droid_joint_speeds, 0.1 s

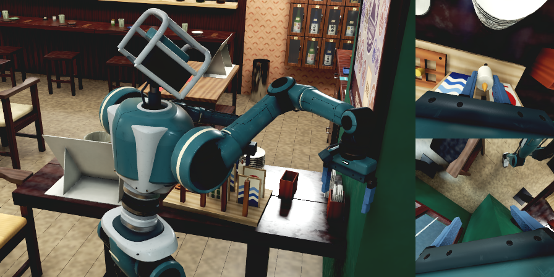R joints 116 -3 78 106 62 94 73, 257 -524 1202, 0 0 -100, 0 100 0, 110. L joints 72 22 -85 51 78 -77 -118, 597 199 871, 1 0 -100, 53 -85 0, 32. Torso joints 463. Base. Camera -639 -1062 1800, 58 70 -41, 78 -63 3

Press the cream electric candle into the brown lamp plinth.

[0.00, 0.01, 0.00, -0.01, 0.00, 0.00, 0.00, 0.00, 0.09, 0.67, 0.12, 0.86, 0.01, -0.23, 0.69, 0.99, 0.001, 0.000, 0.000, 0.00]
